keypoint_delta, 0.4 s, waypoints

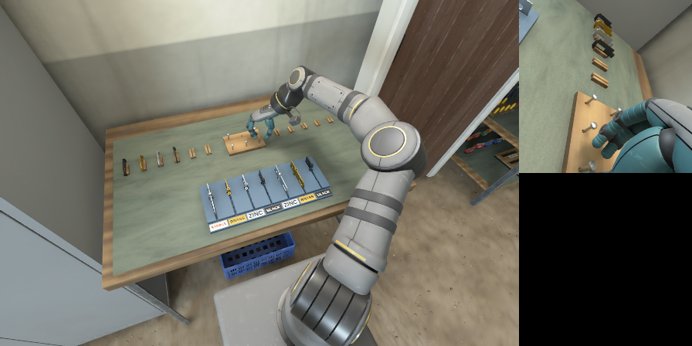R 5 558 582, -1 100 0, -99 -1 16, 24, tips 13 21 105, 20 57 105, 5 57 106. Base. Camera 622, 0 79 61, 100 0 0

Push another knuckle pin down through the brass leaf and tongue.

R494501507507499498498500501t500500500i500500500m500500500 B500500500
